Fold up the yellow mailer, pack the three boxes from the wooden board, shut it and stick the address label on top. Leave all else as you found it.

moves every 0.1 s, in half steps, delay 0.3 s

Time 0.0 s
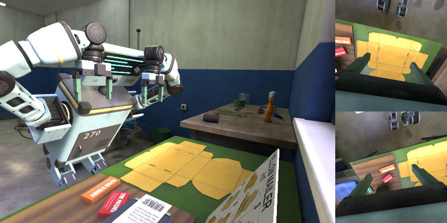C510 R436526409501600499555500583110e382508370 L485532459500600500555500584110e511513522

hold
R500496500 L500496500
R498484501e493480504 L499484502e498486501
R498468501e490464505 L498468501e495468503
R498456501e492454506 L498456501e493456504
R500450500e496452507 L498448499e489452503
R502444501498500499500e497452510 L500444500e487450500
R500450500e498456508 L500450500e489454501
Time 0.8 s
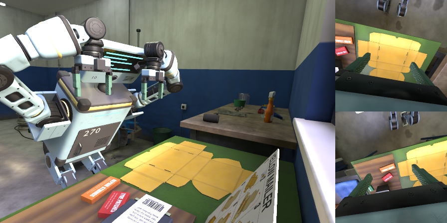C510 R435520409501600499555500584110e381504371 L485527459500600500555500584110e510509522

R500458500e496460505 L500458500499500498500e493458504
R500462500e494460505 L501462498e494460505
R500462500e495460503 L502462501500500500500e495460503
R502458501e496458505 L500458500e493458502
R502458501e496460505 L500458500e493458502
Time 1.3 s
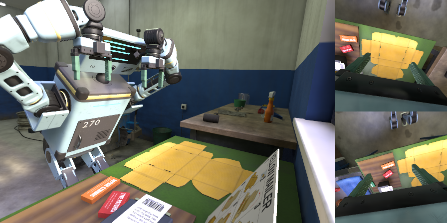C510 R435507409501600498555501584110e380492373 L485514459501600500555500584110e507497522

R500460500e497462503 L500462500e493462502
R501466498e495464503 L502466499e495464503
R502476499502500501500e494466500 L502474499e499468504
R502490499e497480497 L502490499e501482502
hold
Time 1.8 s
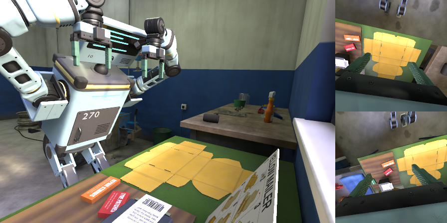C510 R435496409501600499555501584110e379481374 L485503459501600500555500584110e506486523

L501504498501500502500
hold
L498496501500500500500
hold
L500498500 B493502501
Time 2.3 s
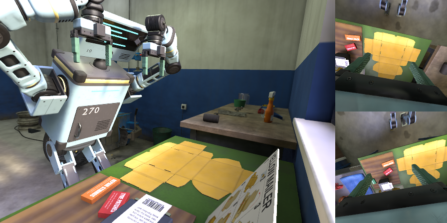C510 R436494409501600499555500584110e379477374 L485501459500600500555500584110e506482524

B479507503
L496498505 B465512505
B458514506
B461513505
B473509504
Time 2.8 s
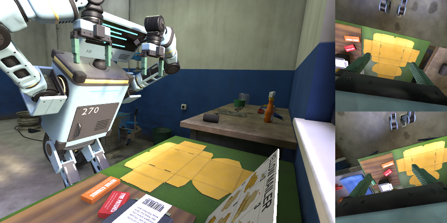C510 R434495413500600500555500584110e377477377 L483502463500600501554499584110e503482527

hold
hold
hold
hold
hold
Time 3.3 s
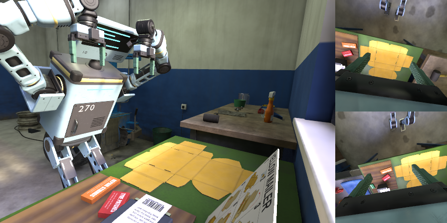C510 R424494427501600499553500585110e368476391 L472501478500600500553500585110e492482543

hold
hold
hold
hold
hold
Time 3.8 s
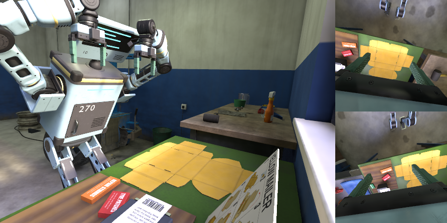C510 R425494426501600499553500585110e369476390 L473501477500600500553500585110e493482542

R515516498499500498500 L537504488496530484500e494482513
R533536493499500496494 L578508475494562471496e488466526
R555558489497500495500 L600504471496574463500e494478521
R569572487496500493490 L605500469497574460495e503500511
R575578487497498491500 L610494468501572454500e505504506
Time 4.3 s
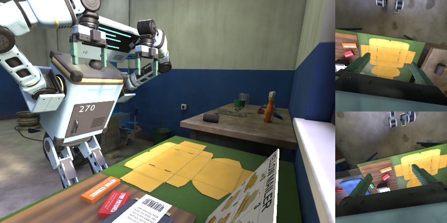C510 R427496426502600499553500585110e369477390 L478502475507600498565497576110e492480543

R575578485497500489486 L614486467505568449500e506506508
R575578487497500491500 L620476469510562447500e504504507
R575578487497500491490 L625470473513558443496e503502509
R575578485497500489500 L626460477516550438500e501498511
R575578487497500489496 L625452481519544435500e502498509
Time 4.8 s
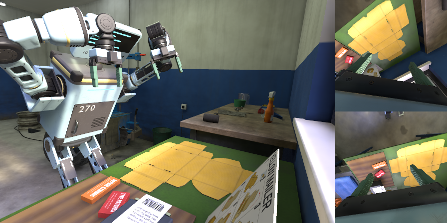C510 R446516422509600496553499585097e377484388 L507500467540590485591463521104e492479546

R575578487497498491500 L620444484522536433500e502498509
R575580485497498491496 L618436489520530433496e502498509
R575580485497500489500 L615428493521522431500e500498506
R575580487497500489496 L610422495520518427500e502500507
R575576485497500489500 L598418487518520424500
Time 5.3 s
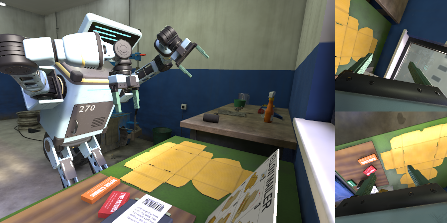C510 R466537418517598493552497585084e388493388 L540488461575561475556421477096e492479548

R575578485497500491496 L585420481517522422496
R575578485497500491500 L561428470519526422500
R577580481495500488496 L539440460525530424500
R574578476495500488500 L514458452528534427500
R569576472497500491500 L495478448533536431496
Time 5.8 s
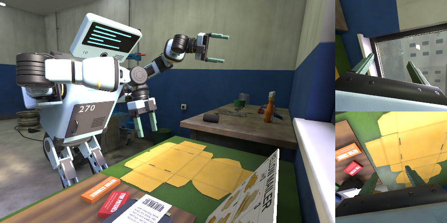C510 R486558414525596490552495585076e400504391 L566468458593507465490411456092e493480549

R554562474498500493500 L478502448538536436500
R538544478498500493500 L467522449541536439500
R521520485 L459544450544536442500
L453562455548534445497
L449580460551534446500
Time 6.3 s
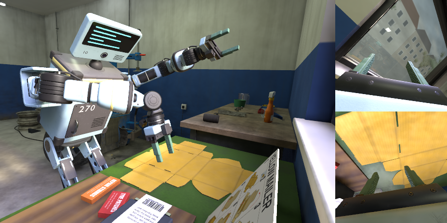C510 R504577408532594488551494586072e411517397 L567462445569470434429453447088e497487551

R500500500 L449596468553532447500
L454608480556530446500
L455612491556530446497e511566505
L458614500554530443500
L461612505553528443500
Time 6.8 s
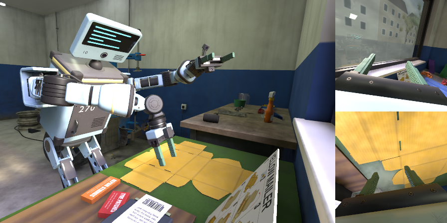C510 R505579407533594487551494586072e413519398 L554482434531484406407517466085e504504553

L471618514553528443500
L479620523554528443496
L488622534554528443500
L494620542553528443500
L500620550552530445500e500494515
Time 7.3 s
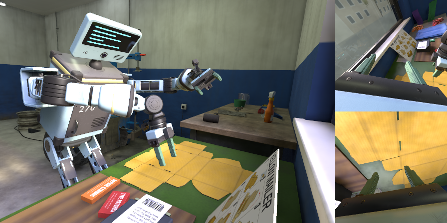C510 R505579407533594487551494586072e413519398 L545513435507524403429569512078e505516555

L502620555554532445497e502492509
Re500494500 L509614561554534445500e500494508
L509614567555536448500e499496510
L513598569552540451500e501494504
L514602573555542454496e499496504
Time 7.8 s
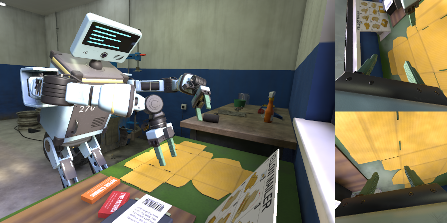C510 R505579407533594487551494586072e413519398 L544546448507565424480575563075e506515558

L513594575555544456500
L512578570554544460500
L508572563548538471500
L506544543535530479500
L503524524520518489500
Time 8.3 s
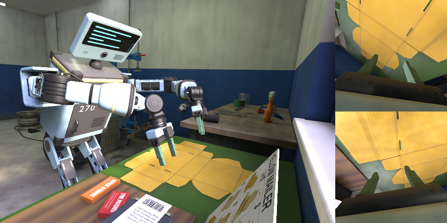C510 R505579407533593487551494586072e413517398 L547572467519589459537532587071e506514560

L500508508507506496500
hold
hold
hold
hold
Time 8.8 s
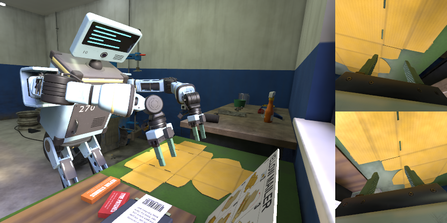C510 R505579407533594487551494586072e413518399 L548581476526594476556506583071e506515559

R512528493 L512528493
R523556486 L525556487
R528570483 L530572484
R528562483 L528562483500500500500
R515546490 L515546490
R503528497 L505528497500500500500
R500518500 L502516501
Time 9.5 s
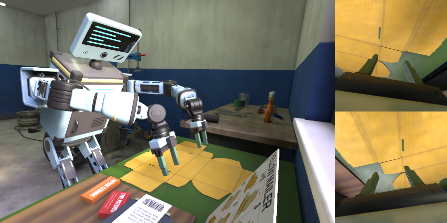C510 R509589404533594488551494586072e416524402 L552590473525594476556506583071e505521554

R499516502 L500516500
R506512508 L496512493
R510512515 L489512486
R515510521502500501497 L485512479499500502497
R517508526 L484510476
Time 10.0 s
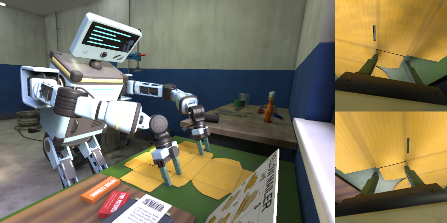C510 R511596403533593487551494586072e418529405 L555597472526594476556506583071e505526550

R515508521 L491510483
hold
hold
hold
hold
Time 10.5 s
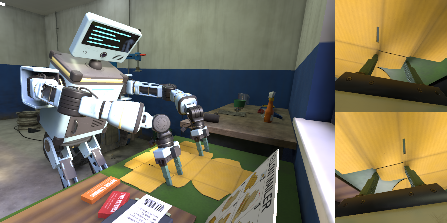C510 R512596404531594484552497585072e421529408 L553598470527594478555503584071e504526547

R511496520 L492498485
R508484521507496498496 L489486486496502505497
R494474534511496503500 L473474498498502512500
R473468548516498511495 L453468511503504520495
R464470556519498514500 L444470519506502523500
R469474555519496514496 L445474517506502523497
R476482547517498513500 L453482511504502520500e503484511
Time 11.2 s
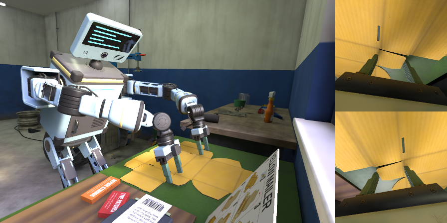C510 R512594405529595486552496585071e420527407 L553595472524595480554504584070e505524549

R483492537514498510496 L464490508501500517496e502486509
R481514509 L487514517e502502515
R479534485508500500497 L507534525498500506496e503520520
R484542483507500498500 L510542522496500505500e503526518
R496530493505500497500 L504530507
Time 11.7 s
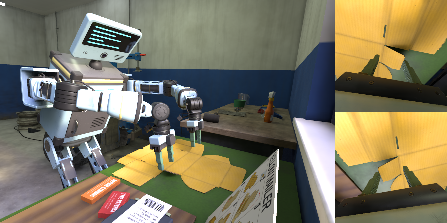C510 R503587414517599496552494585064e419523405 L542589478510599487554506584064e506519554

R504514507 L495514494
R508502515 L491500487
R510482515502500499500 L490480485498500501500
R514462523504498499496 L485464479497502503497
R517458532505498497500 L480458469495502503500
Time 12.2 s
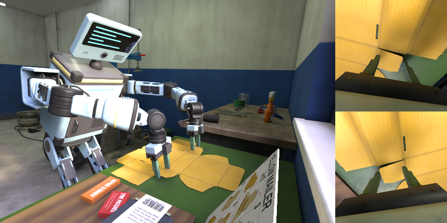C510 R500595413518598501551490585061e416528402 L543596481507599485554509584060e506523556

R523464540506498495497 L474464461
R527480548 L468478453494504505496
R530488546507498498496 L473488452492502506495
R536490555515498492500 L466490446485502510500
R538496561523496486500 L459498440477504514500
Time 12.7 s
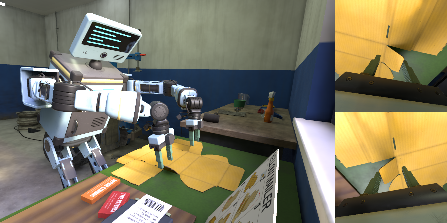C510 R503586418519598502551489585057e418524404 L540588476507598484554510584058e506519554

R533510556526494483500 L465510444472506517500
R527522542529496481500 L475524459471506519500
R517524526524496484500 L485526475476504516500
R509522513518498489500 L492522485482502511500
R505512506 L496512493
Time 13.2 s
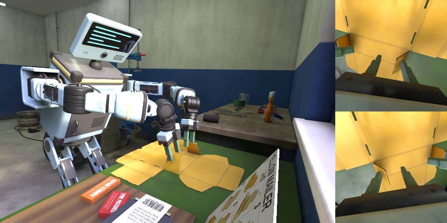C510 R512585432527595517547472584053e422527410 L531587462496595469555528579054e505523550

R501506502503500497500
hold
hold
hold
hold
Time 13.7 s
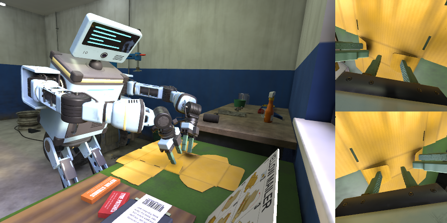C510 R515589436535589530542457580053e420534408 L528591458488589457553543573053e505529551

R492474485486502511500 L509474513513498491500
R481446471473504519500 L517448528526496483500
R476436462468506517500 L523436540531494480500e500430494
R466448459472506517500 L526448545530494484500e497440497
R449452476484514512500e478446470 L514458538519492491500e498458506
R431458507496524505500 L496468526509488498500e501474519
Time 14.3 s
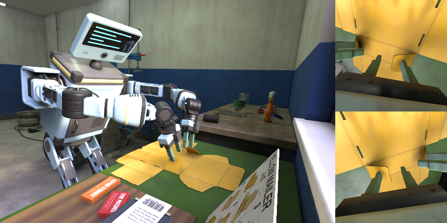C510 R513584433529593521546467583053e422528409 L530585461494593465554533577053e505524551

R426476530504540499500 L482472518504470501500e501476517
R431494542507554496505 L474478509505452506510e498474506
R434504545507558496500 L468486501506446508500
R434510545507560496503 L466494494506444508511
R436508546509560497500 L467500490507442506500
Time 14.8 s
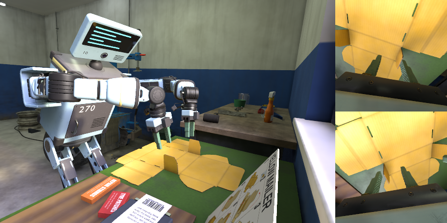C510 R499573431524597505564481575053e414515400 L532574470504598480545517588053e505513553

R436506548509560497504 L466504488507442506509
R436508546507560496500 L469510485506444508500
R436510546507560498503 L474516484504444507509
R441518549509560498500 L479522481505442506500
R448530549507560496500 L483524480507442506509
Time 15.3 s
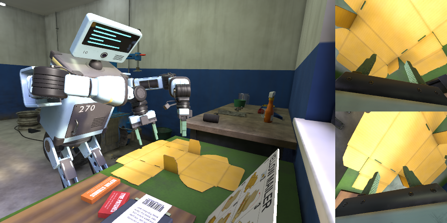C510 R481574443529596497592473529065e408512395 L523573468506599488493513599082e504508549

R457544548507560496500 L487528480506444508500e489508461
R468550545507558496500e536530532 L491528481504444507509e488508463
R479546535507548498500e531528530 L493528481505444506500
R489534524505536497503 L494530479505446506500
R494520513502520499500 L494532479505462506500
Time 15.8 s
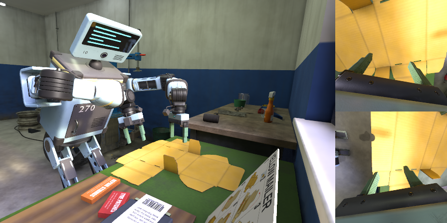C510 R467581456529595487591468475068e412515398 L517579463504600496443506582100e501510539

L493532481503480503500
R500500500 L495518488
L499506496
hold
hold
